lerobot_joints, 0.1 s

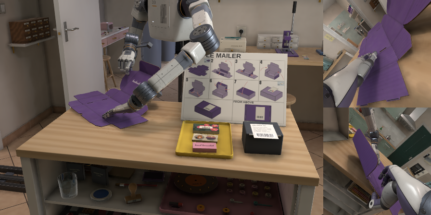R joints 6 23 -51 136 7 -70 15, 347 25 102, 20 16 -97, 66 71 25, 26, tips 17 18 106, 16 75 107, 6 44 75, -10 40 66, -22 39 60. L joints 62 52 -97 62 144 -48 -104, 553 309 -25, 9 -13 -99, -19 97 -14, 31, tips 55 -104 74, 27 -144 97, 4 -155 100, -18 -145 97, -39 -120 89. Torso joints 739. Base. Camera 1211 1448 541, -56 -75 -34, -80 60 -1
{"right_j1.pos": 6.1, "right_j2.pos": 23.2, "right_j3.pos": -50.9, "right_j4.pos": 135.6, "right_j5.pos": 7.0, "right_j6.pos": -69.7, "right_j7.pos": 14.8, "right_grip.pos": 27, "right_thumb_x.pos": 17.0, "right_thumb_y.pos": 18.2, "right_thumb_z.pos": 106.3, "right_index_x.pos": 16.3, "right_index_y.pos": 74.7, "right_index_z.pos": 107.2, "right_middle_x.pos": 5.8, "right_middle_y.pos": 43.7, "right_middle_z.pos": 74.7, "right_ring_x.pos": -9.9, "right_ring_y.pos": 39.9, "right_ring_z.pos": 65.9, "right_little_x.pos": -21.7, "right_little_y.pos": 38.6, "right_little_z.pos": 59.8, "left_j1.pos": 61.9, "left_j2.pos": 51.5, "left_j3.pos": -96.9, "left_j4.pos": 62.5, "left_j5.pos": 144.4, "left_j6.pos": -48.3, "left_j7.pos": -104.0, "left_grip.pos": 32, "left_thumb_x.pos": 55.3, "left_thumb_y.pos": -103.8, "left_thumb_z.pos": 74.0, "left_index_x.pos": 26.6, "left_index_y.pos": -144.1, "left_index_z.pos": 96.5, "left_middle_x.pos": 4.0, "left_middle_y.pos": -155.0, "left_middle_z.pos": 99.9, "left_ring_x.pos": -17.6, "left_ring_y.pos": -145.1, "left_ring_z.pos": 97.4, "left_little_x.pos": -39.1, "left_little_y.pos": -120.3, "left_little_z.pos": 88.6, "t1.pos": 738.9, "forward.pos": 0.0, "left.pos": 0.0, "turn_left.pos": 0.0}

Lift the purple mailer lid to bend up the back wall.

{"right_j1.pos": 7.6, "right_j2.pos": 18.9, "right_j3.pos": -50.3, "right_j4.pos": 135.6, "right_j5.pos": 2.8, "right_j6.pos": -76.8, "right_j7.pos": 17.2, "right_grip.pos": 26, "right_thumb_x.pos": 16.4, "right_thumb_y.pos": 19.0, "right_thumb_z.pos": 105.7, "right_index_x.pos": 16.2, "right_index_y.pos": 74.9, "right_index_z.pos": 107.2, "right_middle_x.pos": 5.9, "right_middle_y.pos": 43.7, "right_middle_z.pos": 74.8, "right_ring_x.pos": -9.8, "right_ring_y.pos": 39.9, "right_ring_z.pos": 65.7, "right_little_x.pos": -21.4, "right_little_y.pos": 38.6, "right_little_z.pos": 59.7, "left_j1.pos": 62.9, "left_j2.pos": 50.8, "left_j3.pos": -99.0, "left_j4.pos": 62.4, "left_j5.pos": 142.0, "left_j6.pos": -47.2, "left_j7.pos": -101.8, "left_grip.pos": 16, "left_thumb_x.pos": 55.3, "left_thumb_y.pos": -103.8, "left_thumb_z.pos": 74.1, "left_index_x.pos": 26.8, "left_index_y.pos": -138.6, "left_index_z.pos": 102.3, "left_middle_x.pos": 5.0, "left_middle_y.pos": -141.0, "left_middle_z.pos": 112.9, "left_ring_x.pos": -17.5, "left_ring_y.pos": -145.0, "left_ring_z.pos": 97.6, "left_little_x.pos": -40.1, "left_little_y.pos": -122.5, "left_little_z.pos": 85.5, "t1.pos": 738.5, "forward.pos": -0.1, "left.pos": 0.0, "turn_left.pos": 0.0}
